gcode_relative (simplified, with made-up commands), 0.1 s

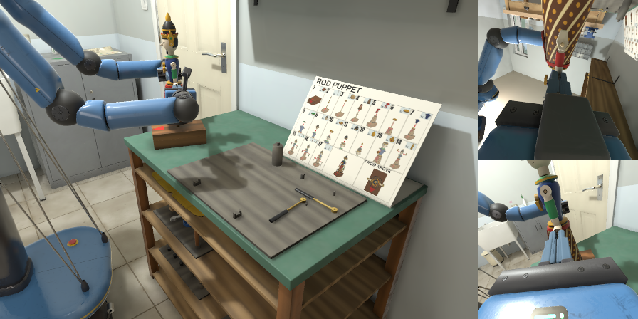R 584 -94 227, 7 100 0, 99 -8 -7, 5. L 596 72 228, -7 -100 0, 100 -7 4, 5. Base. Camera 396 -1205 520, 31 83 -45, 94 -35 0

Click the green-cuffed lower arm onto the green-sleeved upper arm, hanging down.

T1 G91 G1 X0.2 Y2.1 Z-0.4 A0.1 B-1.1 C0.0 S7.3
T2 G91 G1 X-0.4 Y-1.0 Z0.1 A0.3 B1.0 C0.0 S7.3
